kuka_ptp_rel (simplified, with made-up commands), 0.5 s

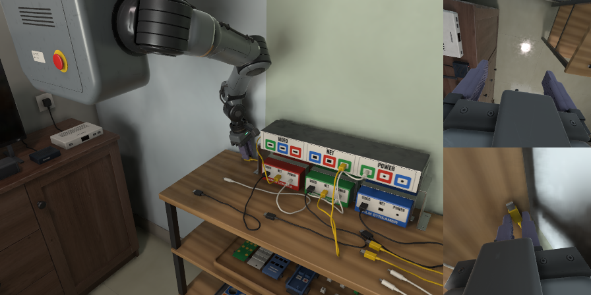R joints 71 4 -121 56 -52 -14 59, 554 -97 28, 22 -12 -97, 97 -2 23, 18. L joints 130 72 -128 128 -84 10 142, 360 369 359, 0 0 -100, 0 -100 0, 94. Torso joints 560. Base. Camera -471 -782 704, 69 55 -46, 60 -80 -5

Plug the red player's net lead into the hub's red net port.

R: PTP_REL {A1 -2.01, A2 -2.47, A3 2.90, A4 -6.35, A5 -4.61, A6 3.94, A7 3.24}
R: GRIP(17.6)
L: PTP_REL {A1 0.17, A2 0.28, A3 -0.01, A4 0.20, A5 -0.30, A6 0.04, A7 -0.07}
